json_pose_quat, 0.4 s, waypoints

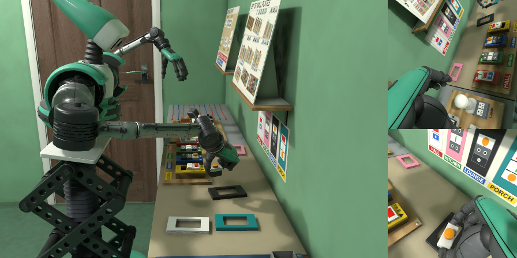R 474 -240 107, -21 40 -89, 88 47 0, 26, tips 15 17 124, 15 71 126, 7 45 62, -10 43 56, -22 41 51. L 320 369 302, 2 1 -100, -71 70 -1, 96, tips 15 12 123, 21 -106 124, 4 -106 125, -13 -107 122, -28 -104 102. Base. Camera 369 -1270 546, 3 96 -29, 100 -3 0
{"right": {"position": [0.474, -0.240, 0.107], "rotation": [0.200, -0.499, -0.835, -0.122], "gripper": 0.026, "thumb": [0.015, 0.017, 0.124], "index": [0.015, 0.071, 0.126], "middle": [0.007, 0.045, 0.062], "ring": [-0.010, 0.043, 0.056], "little": [-0.022, 0.041, 0.051]}, "left": {"position": [0.320, 0.369, 0.302], "rotation": [0.010, -0.385, 0.923, -0.001], "gripper": 0.096, "thumb": [0.015, 0.012, 0.123], "index": [0.021, -0.106, 0.124], "middle": [0.004, -0.106, 0.125], "ring": [-0.013, -0.107, 0.122], "little": [-0.028, -0.104, 0.102]}, "base": [0.000, 0.000, 0.000]}

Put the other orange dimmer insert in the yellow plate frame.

{"right": {"position": [0.416, -0.150, 0.105], "rotation": [0.237, -0.168, -0.956, -0.042], "gripper": 0.011, "thumb": [0.016, 0.029, 0.122], "index": [0.017, 0.059, 0.123], "little": [-0.021, 0.041, 0.051]}}
